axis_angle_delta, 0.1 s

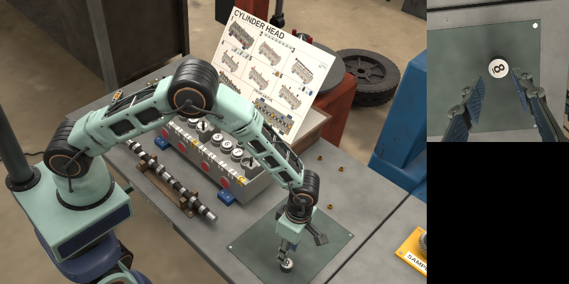R 378 -423 84, 0 1 -100, -98 -19 0, 44. Base. Camera -175 -737 1120, 47 53 -71, 75 -66 0

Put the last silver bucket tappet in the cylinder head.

position: -0.2 -0.5 -0.9; rotation: -0.67 -0.17 0.72 0.8
base: 0.0 0.0 0.0
